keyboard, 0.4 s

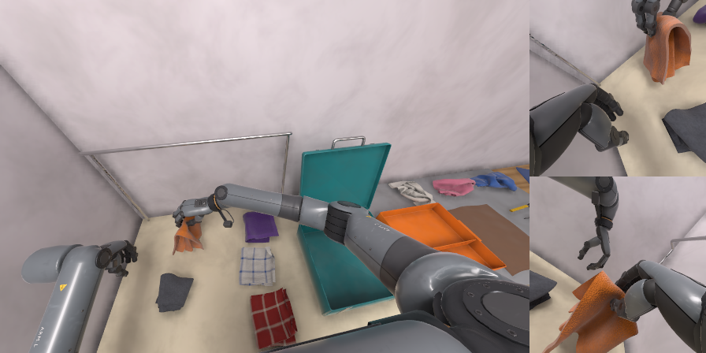R -292 585 338, -53 85 -8, -84 -53 -12, 7, tips 18 40 121, 25 64 125, 6 63 124, -14 58 121. L -449 616 202, 3 98 -20, 18 -20 -96, 30, tips 17 -24 123, 26 -70 125, 6 -70 124, -15 -70 121. Base. Head -10 45. Camera 756, 0 71 71, 100 0 0

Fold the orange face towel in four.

R> x7
